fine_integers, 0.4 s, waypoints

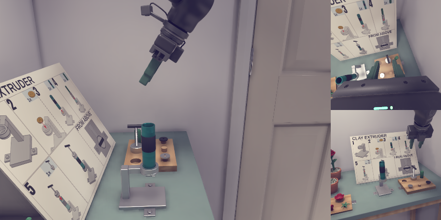R 725 -191 236, 47 24 -85, 46 -89 0, 36. Camera 297 324 367, 55 -77 -31, -81 -58 0
72527,-19132,23612,-28180,-6858,-8027,3635

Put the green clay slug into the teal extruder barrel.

76830,-23553,17360,-25781,-7058,-11626,3635
